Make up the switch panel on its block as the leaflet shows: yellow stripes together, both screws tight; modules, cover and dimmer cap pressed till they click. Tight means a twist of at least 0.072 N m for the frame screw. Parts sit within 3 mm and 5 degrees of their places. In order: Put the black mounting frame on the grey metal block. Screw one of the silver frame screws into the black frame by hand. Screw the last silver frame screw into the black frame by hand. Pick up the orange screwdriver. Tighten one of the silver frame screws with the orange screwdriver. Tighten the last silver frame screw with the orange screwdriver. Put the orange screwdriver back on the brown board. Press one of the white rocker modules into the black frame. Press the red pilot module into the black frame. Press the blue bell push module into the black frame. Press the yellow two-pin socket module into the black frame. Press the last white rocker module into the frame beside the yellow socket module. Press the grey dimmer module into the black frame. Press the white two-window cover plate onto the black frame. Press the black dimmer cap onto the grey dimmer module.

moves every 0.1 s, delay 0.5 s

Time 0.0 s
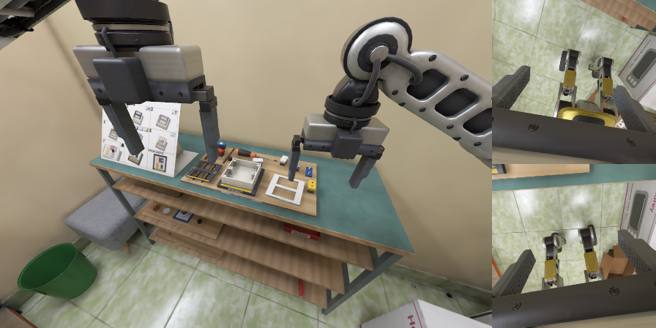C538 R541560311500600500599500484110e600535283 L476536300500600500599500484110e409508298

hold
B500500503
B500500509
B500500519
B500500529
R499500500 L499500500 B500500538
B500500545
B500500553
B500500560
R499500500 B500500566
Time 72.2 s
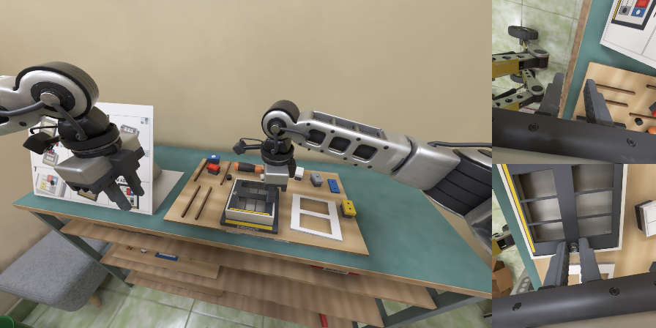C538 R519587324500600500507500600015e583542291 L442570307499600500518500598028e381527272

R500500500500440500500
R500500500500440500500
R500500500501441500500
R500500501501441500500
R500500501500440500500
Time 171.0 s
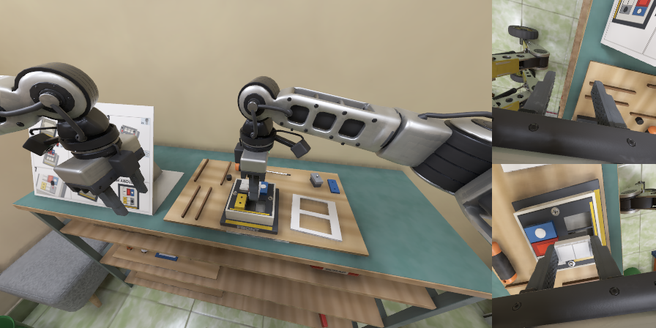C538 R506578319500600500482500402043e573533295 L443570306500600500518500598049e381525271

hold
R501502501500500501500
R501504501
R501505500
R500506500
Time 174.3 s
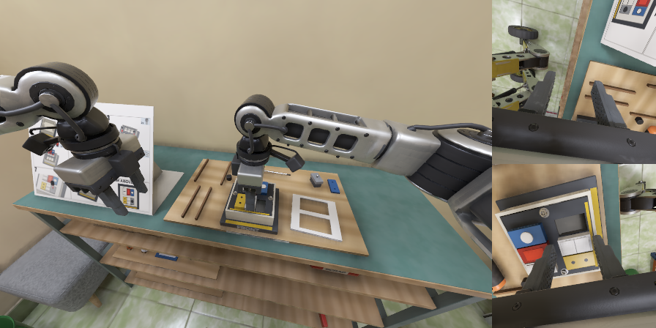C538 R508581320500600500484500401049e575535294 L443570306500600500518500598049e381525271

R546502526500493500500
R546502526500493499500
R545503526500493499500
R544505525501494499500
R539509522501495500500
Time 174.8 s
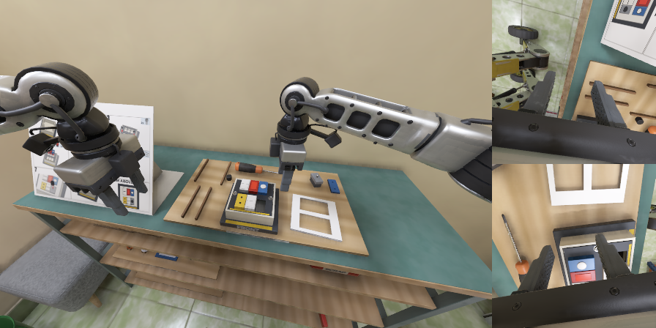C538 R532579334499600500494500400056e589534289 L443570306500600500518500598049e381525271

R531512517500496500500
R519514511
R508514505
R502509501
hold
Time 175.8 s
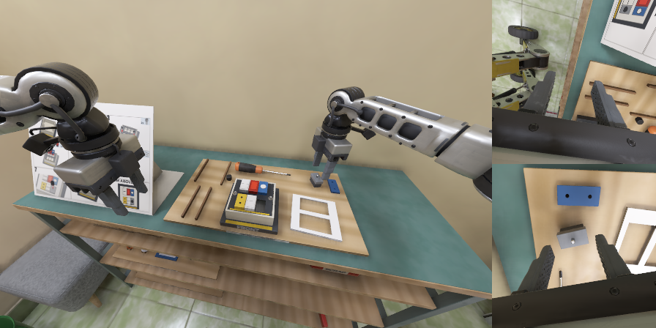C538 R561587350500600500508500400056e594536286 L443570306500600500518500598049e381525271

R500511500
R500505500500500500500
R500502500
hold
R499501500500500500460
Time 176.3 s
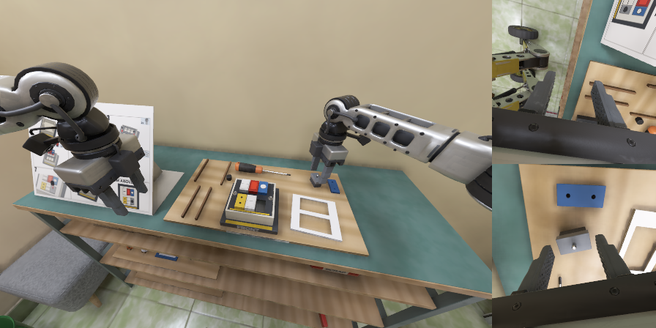C538 R561593351500600500509500400056e594539286 L443570306500600500518500598049e381525271

R499500500500500500460
R500500500500500500490
R500500500500500500490
R500500500500500500490
hold
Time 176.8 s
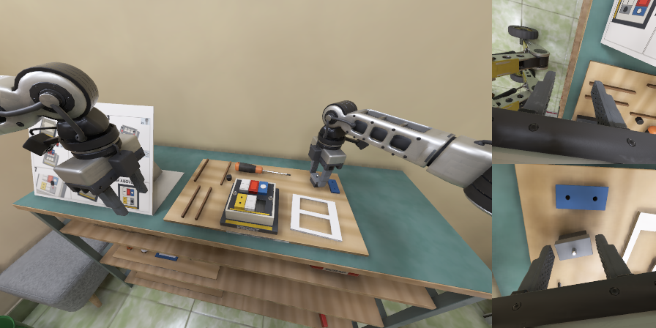C538 R561595351500600500509500400043e594540286 L443570306500600500518500598049e381525271

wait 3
R500490500
R499478499
R492468495500502500500
R484464489500504500500
R472469481500505500500
R462479474500506500500
R457488471499507500500
R455492470499507500500
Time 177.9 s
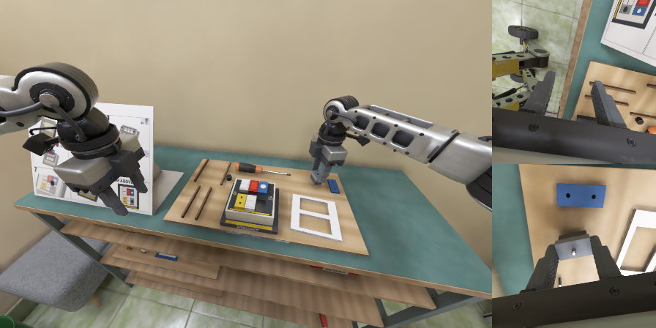C538 R560588350500600500508500400043e594536287 L443570306500600500518500598049e381525271

R455494469500507500500
R455495469500507501500
R455497469499507501500
R456500471499507500500
R462505474500506500500
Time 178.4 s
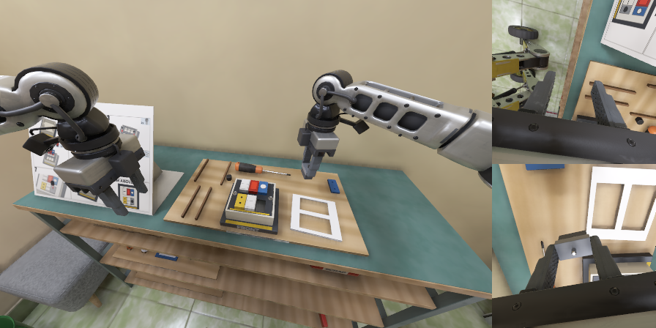C538 R542576338501600500497500400043e591532288 L443570306500600500518500598049e381525271

R470510479500504501500
R483515488
R494515496
R499510500
R500503501500500500500
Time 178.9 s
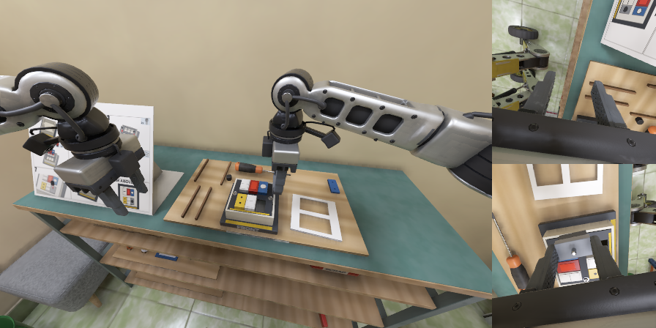C538 R518574322501600500484500401043e581532292 L443570306500600500518500598049e381525271

hold
hold
hold
R501502501500500499500
R501503501
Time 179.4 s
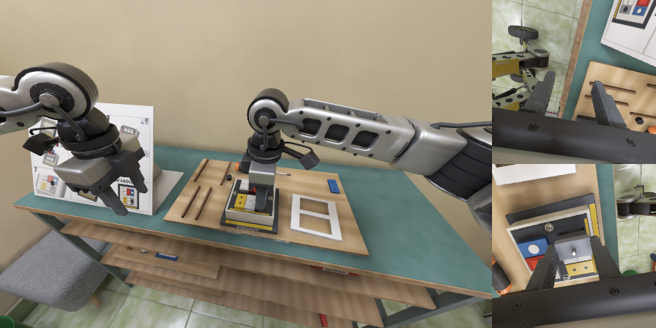C538 R511581317500600500482500402043e579535293 L443570306500600500518500598049e381525271

R501505501
R500506500
R500506500
R500504500
hold
hold
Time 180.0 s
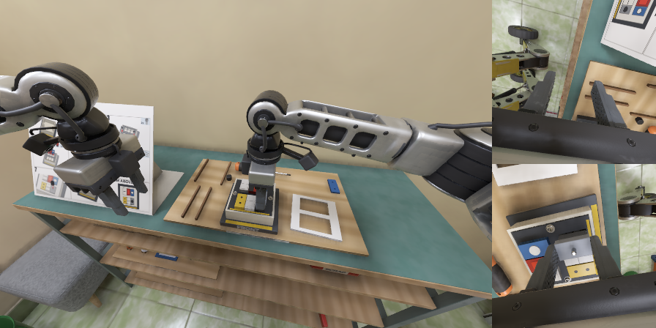C538 R512582318501600500482500402043e579535293 L443570306500600500518500598049e381525271

R501505500
R501509500
R501512500
R501512500
R501512500
R501512500
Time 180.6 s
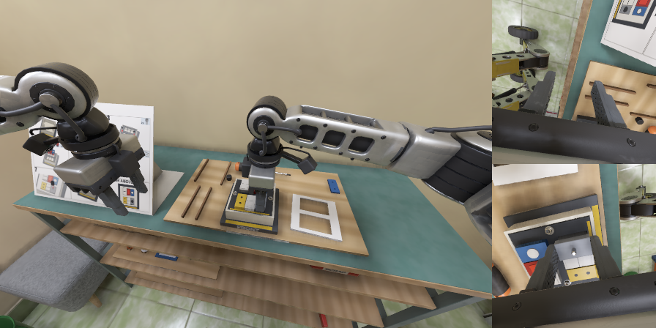C538 R512583318501600500482500402043e579536293 L443570306500600500518500598049e381525271

R501511500
hold
hold
R501506500
R501501500499500499515
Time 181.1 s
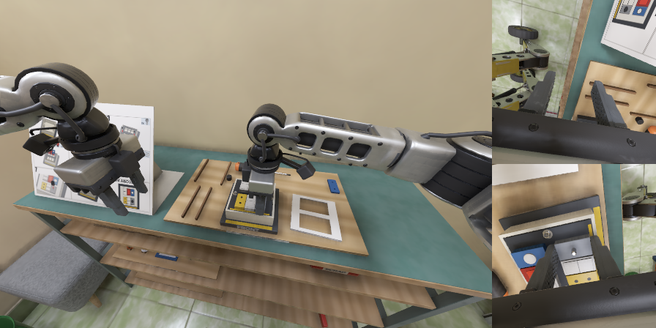C538 R512587318500600500482500402043e579538293 L443570307500600500518500598049e381525271

R501500500499500499506
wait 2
R499498500
R499490500
R502481500
R515478500501501500500
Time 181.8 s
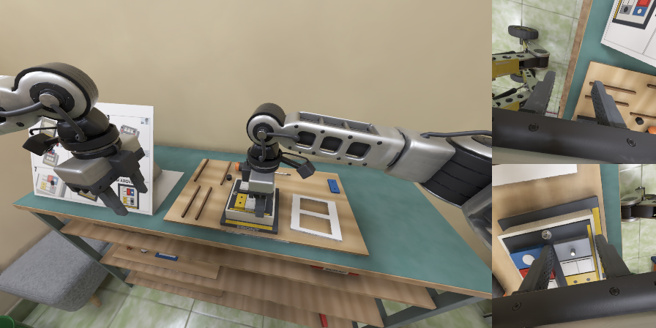C538 R512587318501600499482500402049e579537293 L443570306500600500518500598049e381525271

R531481500501502500477
R544490501500503501500
R550500501500503501500
R552507501500503500500
R550511501500503500500
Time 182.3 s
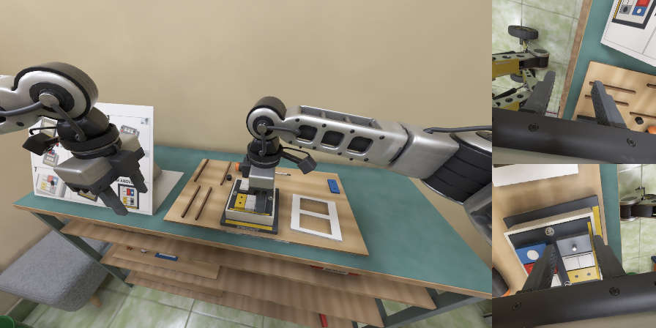C538 R513581318501600500482500402049e581534292 L443570306500600500518500598049e381525271

R542516501
R532520500499502500500
R518520500
R507516500
R501509500
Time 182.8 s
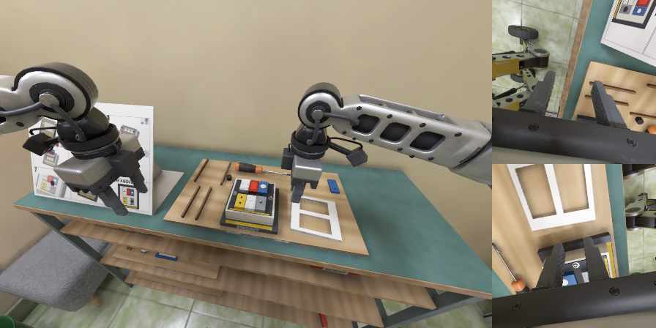C538 R538579318500600501477501403026e602535281 L443570306500600500518500598049e381525271

hold
hold
hold
R500509501
R500519501500501500500
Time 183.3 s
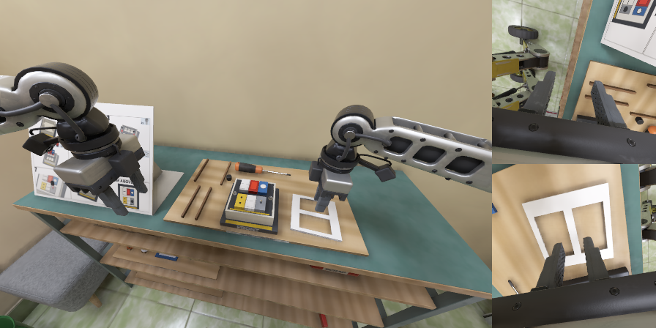C538 R550588318500600500474500403026e608540276 L443570306500600500518500598049e381525271

R499522501
R500519501
R500512500
R500507500
hold
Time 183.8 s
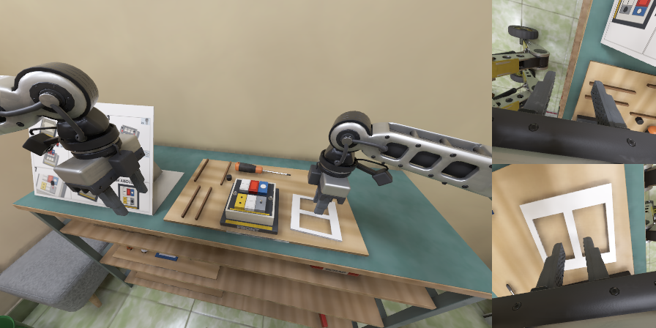C538 R550593319500600500474500403026e608541276 L443570306500600500518500598049e381525271

hold
R500499500501500500474
hold
R500500500500500500500
hold
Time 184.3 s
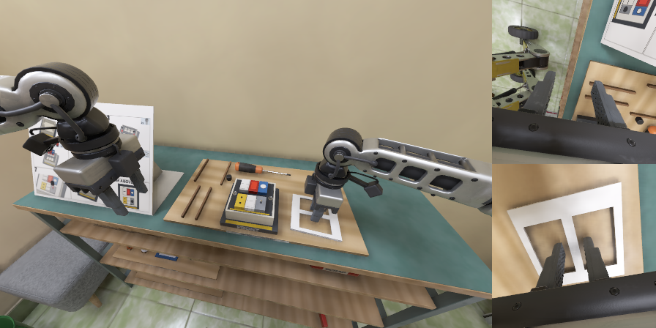C538 R549599319500600500473500404026e608544276 L443570306500600500518500598049e381525271

hold
hold
R500490500
R499478500
R494466501500499500500
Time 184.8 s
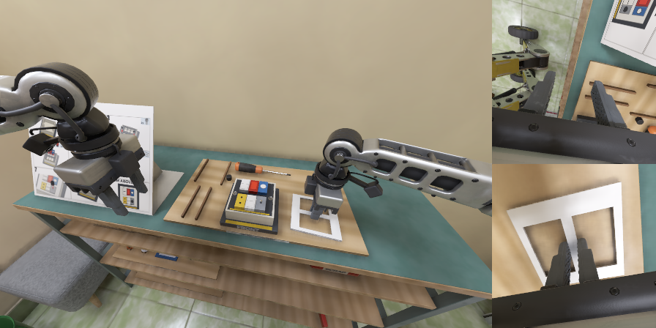C538 R549599319500600500473500404011e608544276 L443570306500600500518500598049e381525271

R486459502500498500500
R474460504500498499500
R463467506500498500500
R454477508499497500500 L500500500
R449486508499497500500
R447495509500498500500
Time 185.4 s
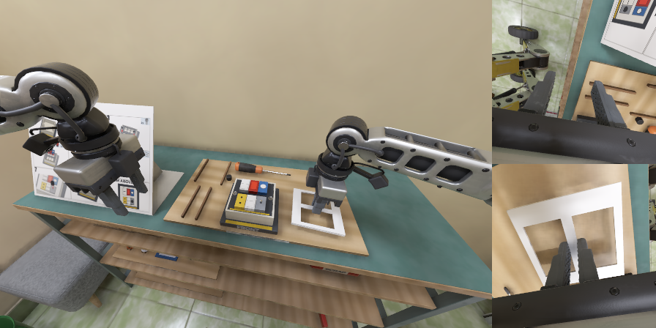C538 R548588319500600501474501403011e606538278 L443570306500600500518500598049e381525271

R449501509501498500500
R456507507501498500500
R465513506501498501500
R480517504
R493516501
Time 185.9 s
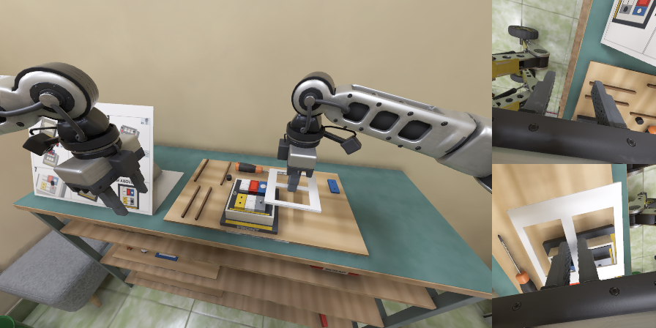C538 R525574323501600499479499402011e585532291 L443570306500600500518500598049e381525271

R499509500
hold
R501500500
hold
hold
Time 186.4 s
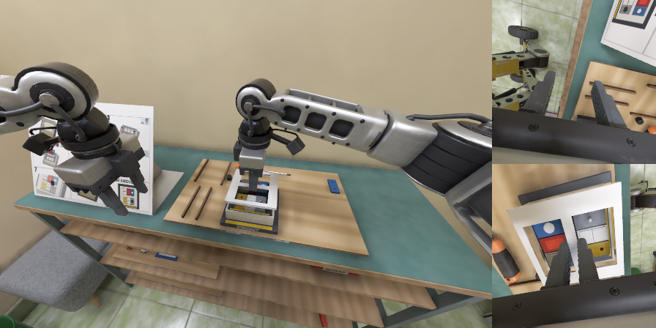C538 R507580326500600500482500402011e571534295 L443570306500600500518500598049e381525271

hold
R500503500
R500506501
R500506501
R500505500
R500504500
R500503500
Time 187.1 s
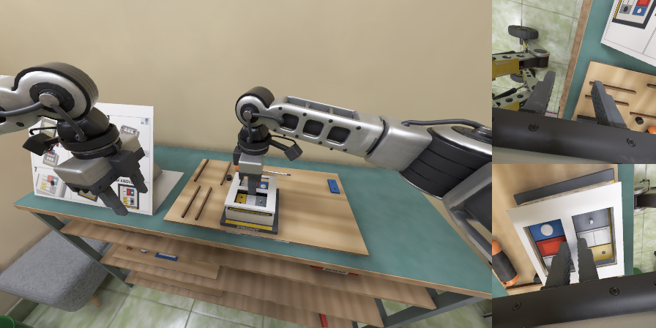C538 R507582326500600500482500402011e571535295 L443570306500600500518500598049e381525271

hold
R500501500500500500514
R500501500500500500506
hold
hold
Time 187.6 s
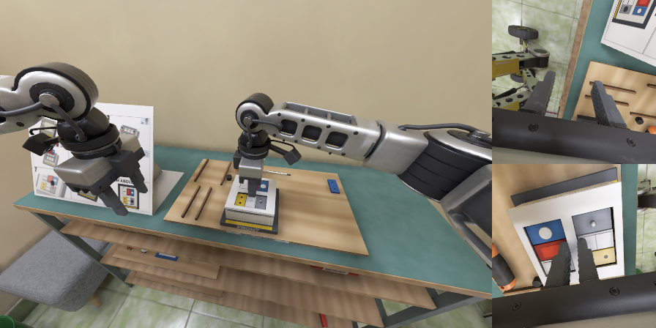C538 R507585326500600500482500402011e571536295 L443570306500600500518500598049e381525271

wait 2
R500498500
R500496500500500500540
R500496500500500500540
R500498500500500500540
R500499500500500500540
R500500500500500500535
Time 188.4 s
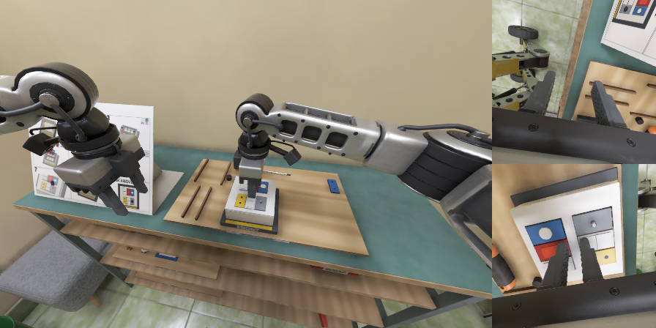C538 R507585326500600500482500402017e571536295 L443570306500600500518500598049e381525271

hold
hold
R500504500
R500507500
R500507500
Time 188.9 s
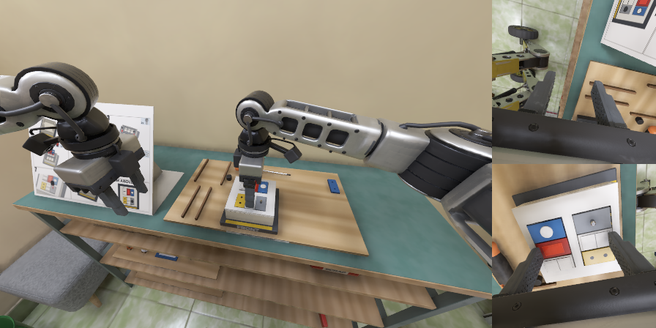C538 R507583326500600500482500402107e571536295 L443570306500600500518500598049e381525271

R500505500
R500505500
R500506500
hold
hold
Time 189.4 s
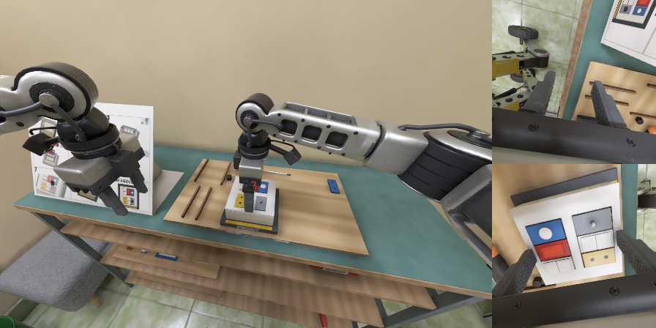C538 R507585326500600500482500402107e572537295 L443570306500600500518500598049e381525271

R500501500
R500495500
R500485500
R502476498 L501500501500500500483
R512471491 L507501507
R524469483 L514502515
R535476475e539478487 L523503525
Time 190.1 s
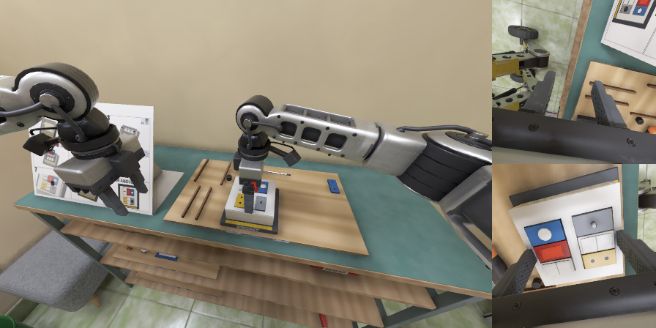C538 R507585326500600500482500402107e571536295 L443570306500600500518500598049e381525271

R541485470e545481482 L530505533
R544491468 L534506537
R545494467 L536506539e535490537
R545496466 L536505540e537490534
R545496466 L536505540
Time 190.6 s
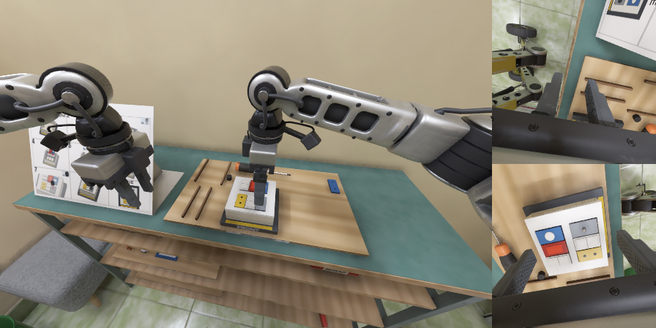C538 R516571319500600501482501402107e582528292 L449571313500600500518500598032e385523279

R546497467 L536506540
R545499468 L537507540501501499500
R540502470 L536512539
R533504474 L533517536
R523508483 L525523529501500500500
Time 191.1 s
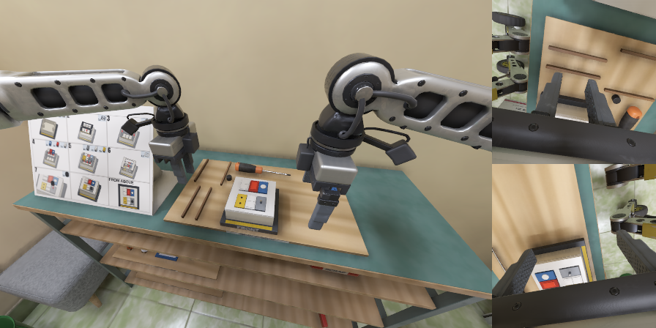C538 R540567301500600501482501402107e607527277 L467574334499600499518501598032e405518299

R513510491 L517527520
R506507496 L509525511
L503518505
L500509502
hold
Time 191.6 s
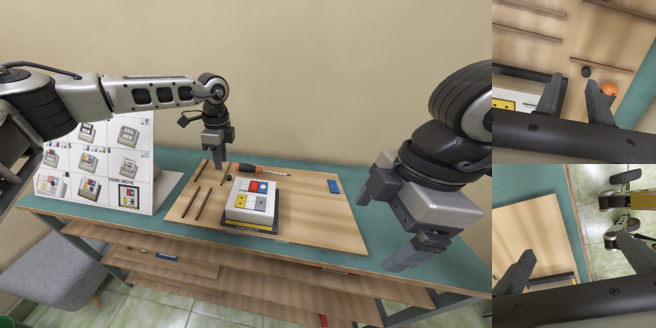C538 R559568287500600501482501402107e623530257 L485582353500600499518501598032e427522311

hold
hold
L499509500
L499517500
L499519500
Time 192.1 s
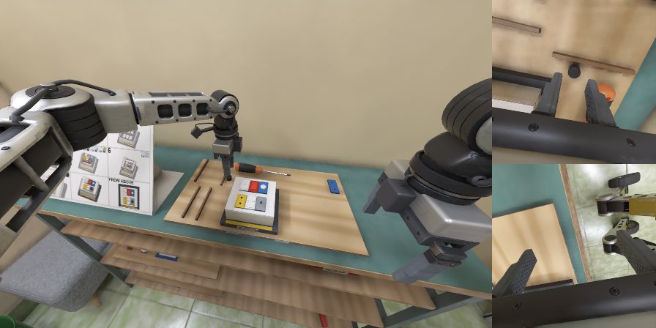C538 R561570286500600500482500402107e624531255 L488590356500600500518500598032e431526312

L500515500
L500511500
L500506500
L500503500
hold
hold
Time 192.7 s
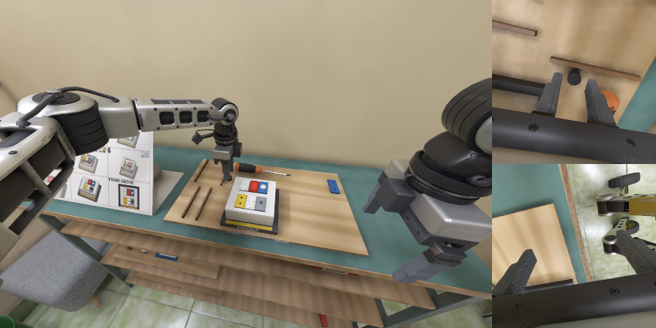C538 R561570286500600500482500402107e624531255 L487597356500600500518500598032e431530312

L500500500500500500468
hold
hold
hold
hold
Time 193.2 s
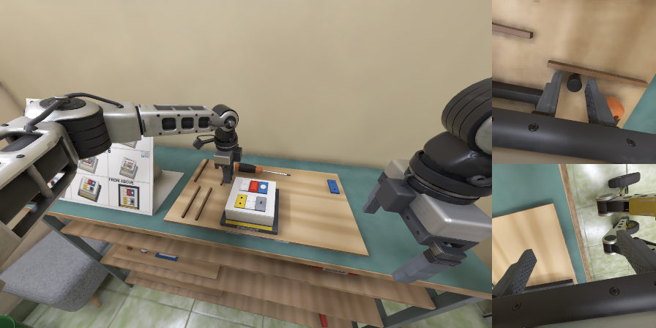C538 R561570286500600500482500402107e624531255 L487599356500600500518500598032e431531312

hold
L500489500e501491500
L501478498
L504465493
L508459487
L514460477
L521466468
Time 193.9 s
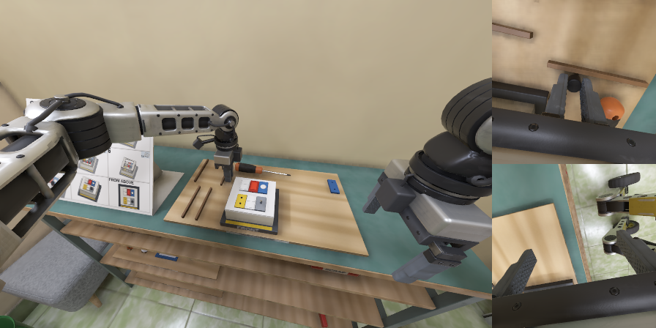C538 R561570286500600500482500402107e624531255 L487597356500600500518500598018e431529312

L525476460
L528486456
L528493455
L528497456e516490500
L525503460
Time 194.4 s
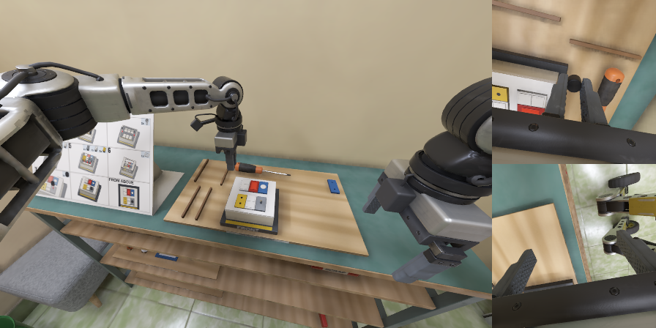C538 R561570286500600500482500402107e624531255 L494578346500600501518499598018e431519311

L520510467
L512513481
L505514492
L502509498
L500504500
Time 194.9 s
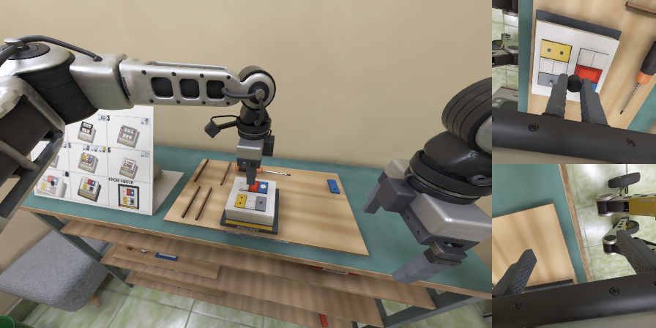C538 R561570286500600500482500402107e624531255 L508574323499600501518499598018e438513311

hold
L500500500
hold
hold
hold
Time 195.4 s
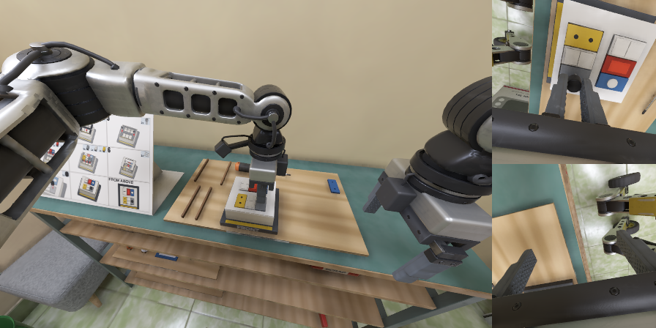C538 R561570286500600500482500402107e624531255 L512579317500600500518500598018e440515312

L500502500
L500504500
L500506500
L500506500
L500505500
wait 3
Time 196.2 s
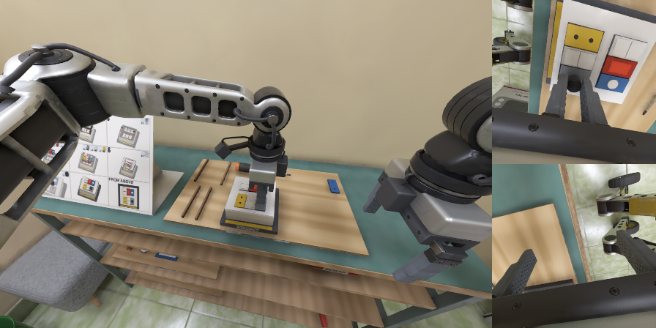C538 R561570286500600500482500402107e624531255 L512580317500600500518500598018e441516312

L500503500
L500506500
L500507500
L500506500
L500507500
R500501500 L500508500
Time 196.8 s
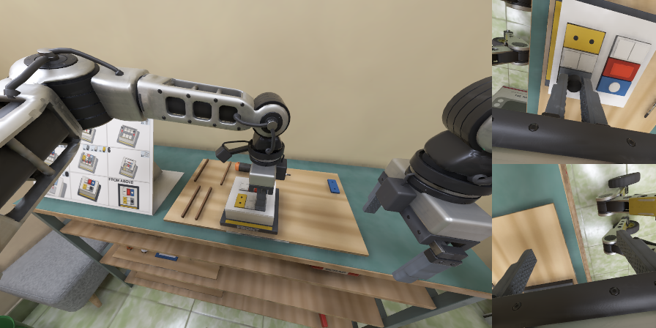C538 R561570286500600500482500402107e624531255 L512582318500600500518500598018e441517312

hold
hold
hold
L500504499
L500500499499500500515
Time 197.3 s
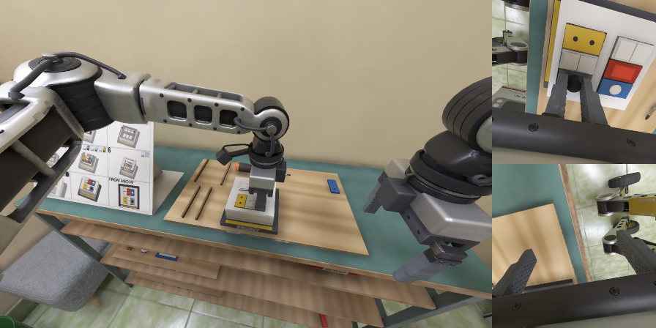C538 R561570286500600500482500402107e624531255 L512584318500600501518499598018e441518312

L500500499499500500514
hold
L500499500
L500498501
L500490501
L499481500
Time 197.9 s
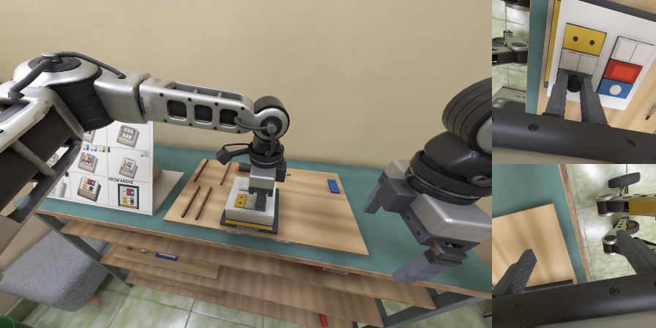C538 R561570286500600500482500402107e624531255 L512584317500600500518500598032e441518312

L495470498
L488463496500500500528
L476464493
L466469491e466484487
L458476489e460487484
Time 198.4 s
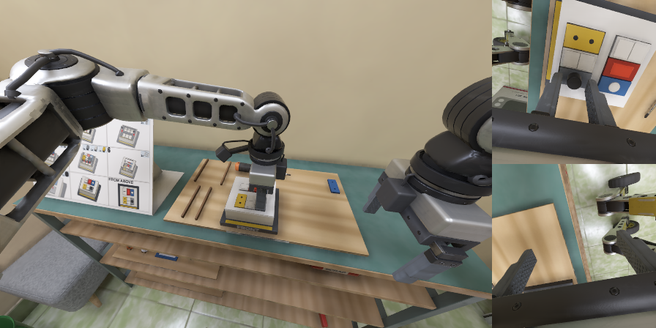C538 R561570286500600500482500402107e624531255 L512579317500600500518500598032e440516312

L455482488
L453488488
L453491488
L458495489
L466500490
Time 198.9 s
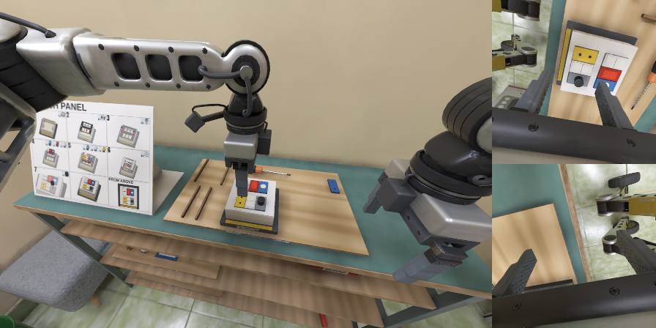C538 R561570286500600500482500402107e624531255 L497562314500600500518500598060e425507306

L477505494500500501500
L487508497
L494506498
hold
hold
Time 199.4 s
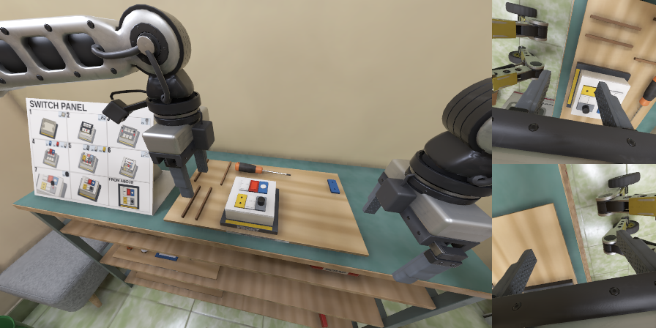C538 R561570286500600500482500402107e624531255 L474558307500600500518500598060e403510295

hold
hold
hold
hold
hold
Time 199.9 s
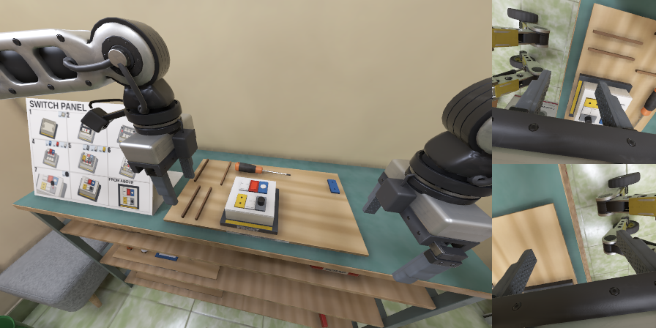C538 R561570286500600500482500402107e624531255 L471560306500600500518500598060e400512293

hold
hold
hold
hold
hold
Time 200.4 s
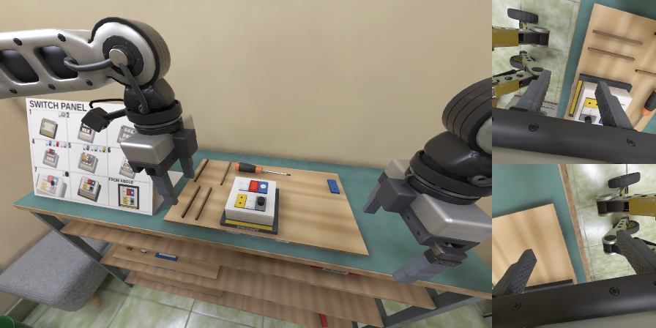C538 R561570286500600500482500402107e624531255 L471560306500600500518500598060e400512293

hold
hold
hold
hold
hold
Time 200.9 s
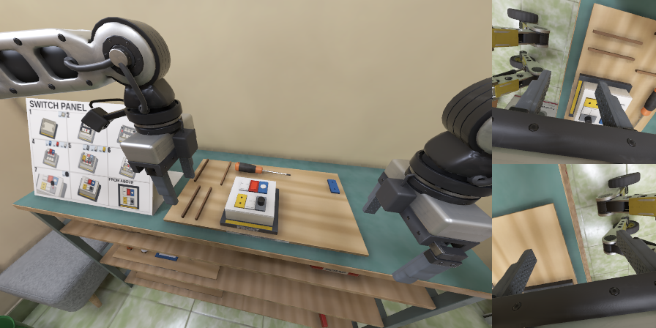C538 R561570286500600500482500402107e624531255 L471560306500600500518500598060e400512293

done
